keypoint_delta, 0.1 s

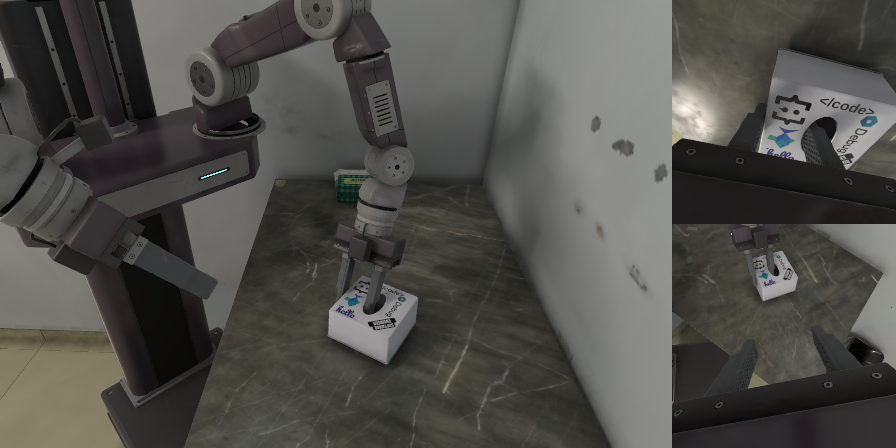R -173 338 404, 58 77 27, 66 -25 -71, 70. L 34 560 585, -21 93 -32, 84 0 -54, 44. Camera 611, 0 55 84, 100 0 0

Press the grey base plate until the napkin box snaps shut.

R500500500500499500500499501 L499511500490500509514501493
